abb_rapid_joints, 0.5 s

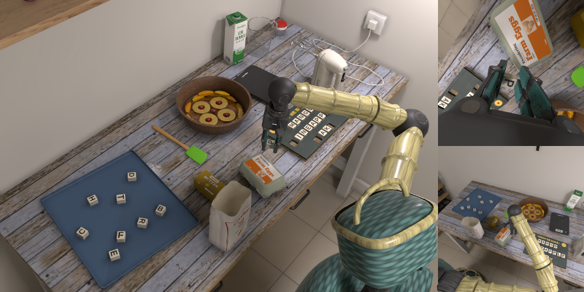R joints 157 87 46 125 -74 -106 -70, 493 -481 122, 1 2 -100, 95 32 1, 27. Torso joints 481. Base. Camera 147 506 1217, 33 -59 -74, -85 -52 4
MoveAbsJ [157.3,87.5,45.5,124.8,-74.2,-106.2,-70.0], vmax, fine, tool0;
g_MoveTo 26.9;
Set_torso [480.6];
Set_base [0.0,0.0,0.0];

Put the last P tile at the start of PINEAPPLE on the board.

MoveAbsJ [146.5,98.1,60.2,121.0,-82.0,-116.2,-63.5], vmax, fine, tool0;
g_MoveTo 0.0;
Set_torso [481.8];
